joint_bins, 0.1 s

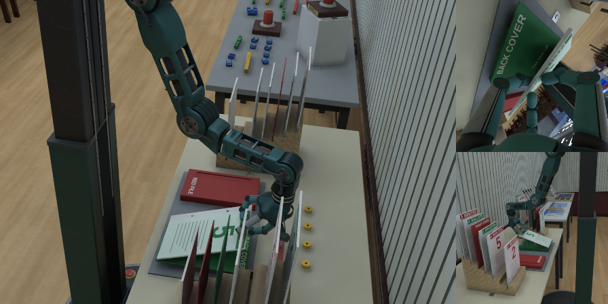R joints 17 18 66 0 -84 162, 362 -115 855, -65 0 -76, -76 -1 65, 20, tips 0 -4 147, 22 13 136, -22 13 136. Torso joints 819. Base. Camera 445 -1264 1900, -10 82 -57, 99 16 6

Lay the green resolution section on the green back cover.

128 129 122 128 133 128 37 128 128 128 128 128 128 128 128 128 128 128 128 128
